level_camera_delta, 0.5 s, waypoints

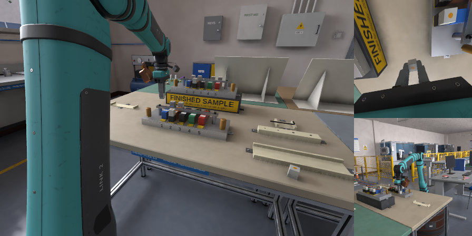R -76 216 820, 0 100 1, -27 1 -96, 21. Base. Camera 1107, 0 39 92, 100 -1 0

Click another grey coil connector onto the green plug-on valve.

R568463438500584499479 B500500500
